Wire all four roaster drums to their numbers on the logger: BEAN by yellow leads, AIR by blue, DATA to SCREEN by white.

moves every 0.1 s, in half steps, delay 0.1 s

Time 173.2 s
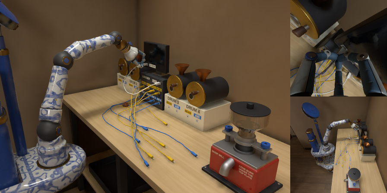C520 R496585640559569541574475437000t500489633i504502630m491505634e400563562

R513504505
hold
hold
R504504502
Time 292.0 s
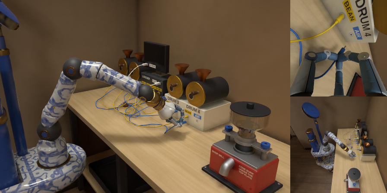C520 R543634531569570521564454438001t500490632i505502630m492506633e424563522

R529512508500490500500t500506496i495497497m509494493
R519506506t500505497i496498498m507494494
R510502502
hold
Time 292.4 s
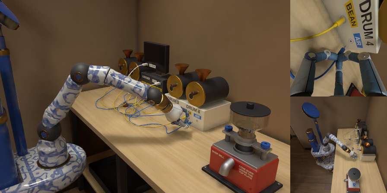C520 R550636534565570529572453450001t500489632i505502630m492506633e432567520

hold
R500500500
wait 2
R507498505501502498500
R511494511502502496500
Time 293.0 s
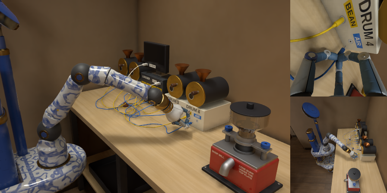C520 R551637534566570529572453449001t500489633i505502630m492506633e432568520

R512492513502502494500
R512494513
R511500509
R513504505501500498500
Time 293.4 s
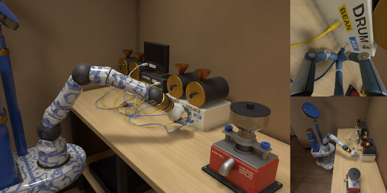C520 R553635536568567529570452448001t500489633i505502630m492506633e433568521

R513504501
R511504500
R508504501
R506502500
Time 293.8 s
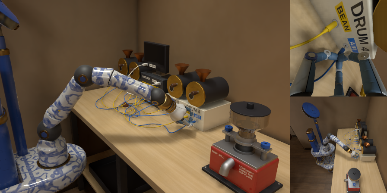C520 R556636537568567529570451448001t500489633i505502630m492506633e435570521

R506500502
R504498506
hold
Rt500506496m508494494
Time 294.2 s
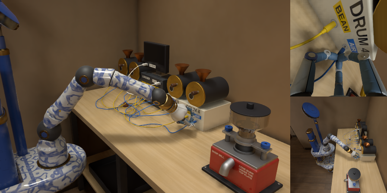C520 R557637537568567529570451448001t500489633i505502630m492506633e436571521

Rt500507496i495497497m509494493
Rt500507495i494497496m510493492
Rt500508495i493497496
hold
hold
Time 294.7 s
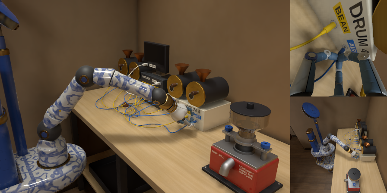C520 R557637538569567529570451448001t500489633i505502630m492506633e436571521

R505500504t500511492i489494491m515490487
R507498505t500513490i486493488m517489484
R508498506t500514490m518489484
R508498507
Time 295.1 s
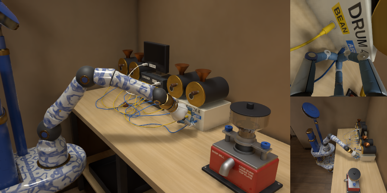C520 R558636538568567529570451448001t500490633i504502630m492506633e437571521

R511500509
R514500508
R513500510
R513500510
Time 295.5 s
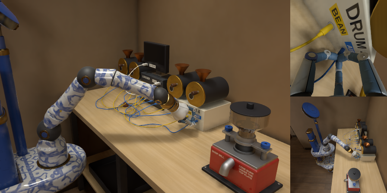C520 R559636539568567529570452448001t500490633i504502630m492506633e438572522

hold
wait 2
R505500504
R498500499t500514490i487493489m518489484
R498500499t500509493i492496494m513492489
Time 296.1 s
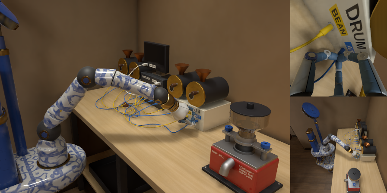C520 R559636539568567529570451448001t500489633i504502629m492505633e438572522

Rt500500497i503502499m502498495
Rt500494500i510506503m494503499
Rt500493500i511507503m492503499
Rt500493501m492504501
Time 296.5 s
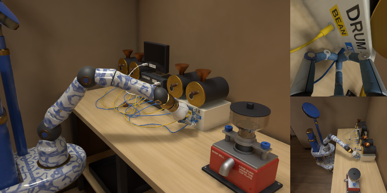C520 R559636539568567529570451448004t500488631i507504629m491506631e438572522

Rt500497500m496502501
hold
Rm501500500
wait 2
R496498498
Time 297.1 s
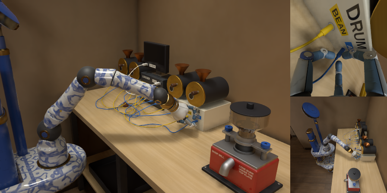C520 R559636539569567529570451448020t500482632i515509633m485509632e437572522

R493494497t500497500i503502500m497501500
R483484493t500495500i504503500m495502500
R473474487i504502500
R461466480
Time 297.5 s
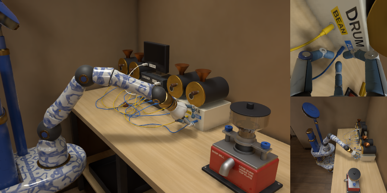C520 R556634538569567529570451448026t500478632i518511632m482510632e435570522

R450460473
R441456469
R435454463
R435456463501500503500
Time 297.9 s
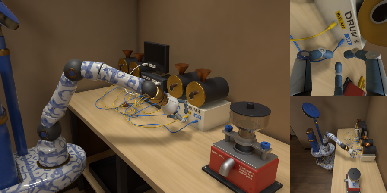C520 R545625532569566529569451447030t500477632i520511633m480511632e425563520

R440460462
R449468466499500502500
R456474471
R465480479
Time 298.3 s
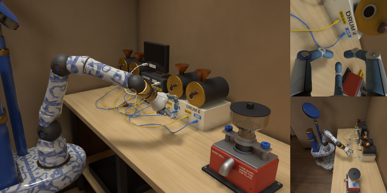C520 R534618525569567529569451447030t500477632i520511633m480511632e412558520

R473484482
R485490489
hold
hold
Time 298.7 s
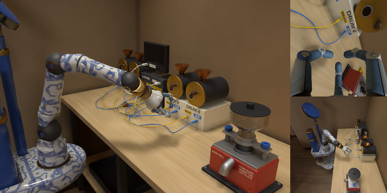C520 R528614521568567529570452447030t500477632i520511633m480511632e406556520

hold
hold
hold
hold
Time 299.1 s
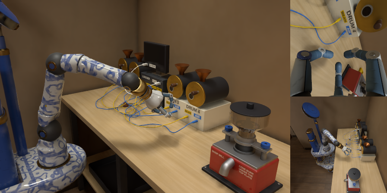C520 R528614521568567529570452447030t500477632i520511633m480511632e407556520

hold
hold
hold
hold
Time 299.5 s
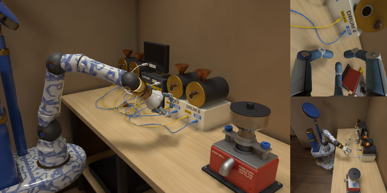C520 R528614521568567529570452447030t500477632i520511633m480511632e407556520

done
